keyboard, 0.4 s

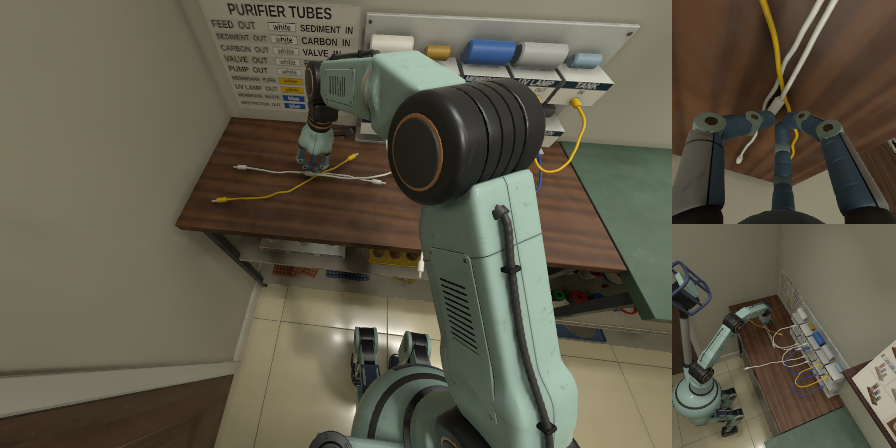R -71 507 486, -21 98 3, -15 0 -99, 7, tips 0 -20 139, 6 4 146, -7 1 144. Base. Head 6 60. Camera 565, 0 87 50, 100 0 0

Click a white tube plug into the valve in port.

> a2 f4 w1 x3
